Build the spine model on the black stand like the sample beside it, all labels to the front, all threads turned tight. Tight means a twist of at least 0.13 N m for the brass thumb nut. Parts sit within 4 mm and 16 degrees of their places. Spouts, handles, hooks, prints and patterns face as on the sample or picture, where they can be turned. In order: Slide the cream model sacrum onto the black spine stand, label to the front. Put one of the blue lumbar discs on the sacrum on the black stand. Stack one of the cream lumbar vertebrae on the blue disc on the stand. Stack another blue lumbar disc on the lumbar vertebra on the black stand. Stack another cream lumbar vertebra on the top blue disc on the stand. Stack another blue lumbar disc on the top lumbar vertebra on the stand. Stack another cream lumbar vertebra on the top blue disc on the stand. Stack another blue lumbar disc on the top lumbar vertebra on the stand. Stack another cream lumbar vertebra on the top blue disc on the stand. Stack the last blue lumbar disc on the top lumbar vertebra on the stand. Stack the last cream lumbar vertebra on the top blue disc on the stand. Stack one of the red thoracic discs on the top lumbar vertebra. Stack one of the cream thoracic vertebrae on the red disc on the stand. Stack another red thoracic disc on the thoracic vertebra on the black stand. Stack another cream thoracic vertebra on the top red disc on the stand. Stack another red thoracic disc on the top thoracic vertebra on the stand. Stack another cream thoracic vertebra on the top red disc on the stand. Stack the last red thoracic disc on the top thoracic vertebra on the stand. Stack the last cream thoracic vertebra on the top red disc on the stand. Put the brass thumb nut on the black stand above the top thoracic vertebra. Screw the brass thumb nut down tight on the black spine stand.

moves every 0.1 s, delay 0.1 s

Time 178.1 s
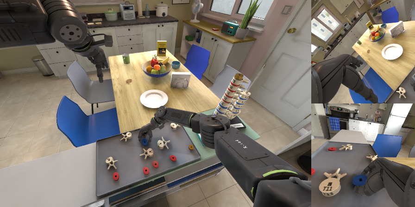C544 R485660338492585448401500515021t513516605i512561606m506537562r492534556l483533550e551589308 L454556349500600500514500401081t513510603i518411604m503410605r489410602l476412586e403510271 E492544

Rt500510498i501491498m500500497r500500497l500500498
hold
Rt500510498i501490498m500500497l501500498
R501498499t499510498m500500497r500500498l501500498
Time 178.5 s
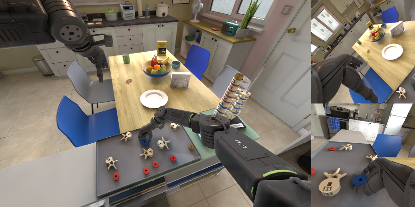C544 R485660338492585448401500515019t514517604i513560605m506537559r492534553l482533548e551589308 L453556349500600500514500401081t513510603i518411604m503410605r489410602l476412586e403510271 E492544

R501489499500503500500r500500498
R501477500500507499500t499508499i500491498m500500497r500500498l500500498e524483507
R503459501500516499500t500505499i500494499r500500498l500500498e545470510
R507445502500525500500i501495499r499501498e558458510
